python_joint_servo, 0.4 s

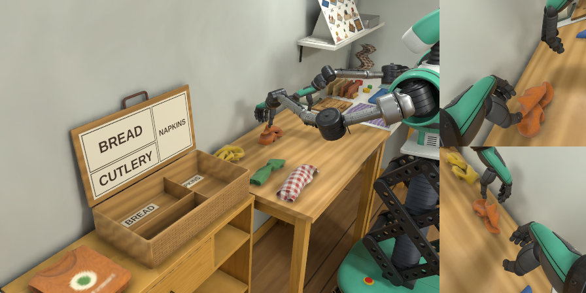R joints 68 34 -67 93 46 -65 36, 586 -62 916, 2 1 -100, 94 35 2, 45, tips 15 17 124, 21 76 126, 4 77 125, -12 78 122, -28 79 109. L joints 67 27 -58 64 67 -50 -11, 676 105 895, 9 -8 -99, -79 60 -12, 40, tips 15 -19 125, 21 -74 126, 4 -74 125, -13 -75 122, -28 -77 110. Torso joints 271. Base. Camera -218 1688 1712, 53 -71 -46, -80 -59 0
right.servo_j([1.181, 0.585, -1.173, 1.617, 0.804, -1.132, 0.628])
right.gripper.move(0.045)
right.move_thumb(0.015, 0.017, 0.124)
right.move_index(0.021, 0.076, 0.126)
right.move_middle(0.004, 0.077, 0.125)
right.move_ring(-0.012, 0.078, 0.122)
right.move_little(-0.028, 0.079, 0.109)
left.servo_j([1.163, 0.469, -1.017, 1.111, 1.175, -0.869, -0.189])
left.gripper.move(0.040)
left.move_thumb(0.015, -0.019, 0.125)
left.move_index(0.021, -0.074, 0.126)
left.move_middle(0.004, -0.074, 0.125)
left.move_ring(-0.013, -0.075, 0.122)
left.move_little(-0.028, -0.077, 0.110)
torso.move(0.271)
base.move(0.000, 0.000, 0.000)

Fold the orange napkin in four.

right.move_index(0.021, 0.076, 0.125)
left.servo_j([1.159, 0.372, -0.988, 0.925, 1.297, -0.835, -0.462])
left.move_little(-0.028, -0.076, 0.110)
